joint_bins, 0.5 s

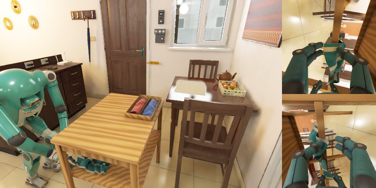R joints 72 19 -113 57 -33 -80 -37, 543 -99 417, 98 0 -21, -21 -1 -98, 31, tips 0 -24 145, 12 24 146, -12 24 146. L joints 43 8 -43 52 -95 -49 -53, 546 70 419, 98 0 -19, 19 1 98, 34, tips 0 28 145, 12 -23 147, -12 -23 147. Torso joints 291. Base. Camera 1295 -756 1356, -29 87 -39, 95 31 -1

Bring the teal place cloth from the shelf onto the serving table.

130 133 129 138 129 124 124 35 128 132 128 128 124 128 128 124 128 124 130 130 140 131 130 119 52 128 128 128 128 134 128 128 133 128 128 128 128 128
